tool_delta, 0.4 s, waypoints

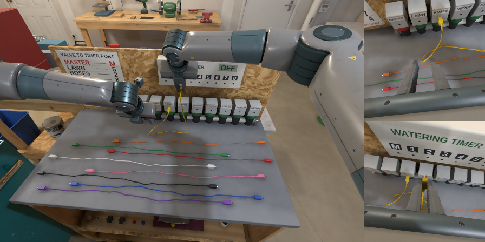R -3 401 613, 5 87 49, 100 -1 -8, 13. L -152 500 512, 4 86 50, 100 0 -8, 30. Base. Head 4 44. Camera 670, 0 70 72, 100 0 0

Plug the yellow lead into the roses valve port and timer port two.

R529501519501501500488 L500500500500500500500 B500500500 E500500
